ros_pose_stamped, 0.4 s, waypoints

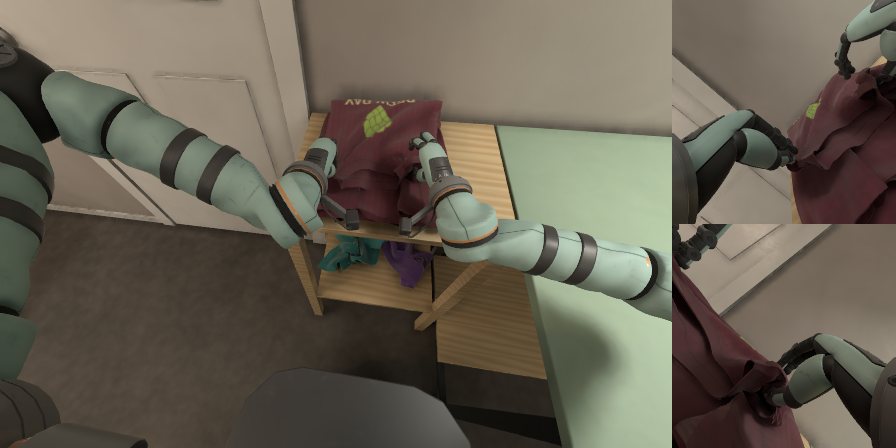R 587 -70 89, 72 20 -67, 64 18 75, 31, tips 13 17 105, 18 60 105, 3 61 105. L 531 88 107, 53 -2 -85, -85 4 -53, 0, tips 11 -34 105, 18 -40 105, 3 -40 107. Base. Camera 182 12 475, 52 11 -85, 15 -99 -3
right_pose: {position: {x: 0.5867, y: -0.0697, z: 0.0893}, orientation: {x: 0.551, y: 0.728, z: 0.325, w: 0.248}}
right_gripper: {position: 0.0310}
right_thumb: {thumb_x: 0.0128, thumb_y: 0.0168, thumb_z: 0.1046}
right_index: {index_x: 0.0178, index_y: 0.0600, index_z: 0.1052}
right_middle: {middle_x: 0.0032, middle_y: 0.0606, middle_z: 0.1052}
left_pose: {position: {x: 0.5308, y: 0.0879, z: 0.1071}, orientation: {x: -0.666, y: 0.694, z: -0.196, w: 0.191}}
left_gripper: {position: 0.0000}
left_thumb: {thumb_x: 0.0109, thumb_y: -0.0344, thumb_z: 0.1048}
left_index: {index_x: 0.0184, index_y: -0.0401, index_z: 0.1049}
left_middle: {middle_x: 0.0035, middle_y: -0.0403, middle_z: 0.1067}
base: {forward: 0.0000, left: 0.0000, turn_left: 0.000}

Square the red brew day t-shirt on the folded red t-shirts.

right_pose: {position: {x: 0.5894, y: -0.0686, z: 0.0852}, orientation: {x: 0.551, y: 0.728, z: 0.325, w: 0.248}}
right_gripper: {position: 0.0167}
right_thumb: {thumb_x: 0.0129, thumb_y: 0.0240, thumb_z: 0.1046}
right_index: {index_x: 0.0178, index_y: 0.0520, index_z: 0.1052}
right_middle: {middle_x: 0.0032, middle_y: 0.0526, middle_z: 0.1052}
left_pose: {position: {x: 0.5308, y: 0.0878, z: 0.1071}, orientation: {x: -0.666, y: 0.694, z: -0.197, w: 0.191}}
left_thumb: {thumb_x: 0.0176, thumb_y: -0.0679, thumb_z: 0.0866}
left_index: {index_x: 0.0147, index_y: -0.0201, index_z: 0.0932}
left_middle: {middle_x: 0.0049, middle_y: -0.0277, middle_z: 0.0991}
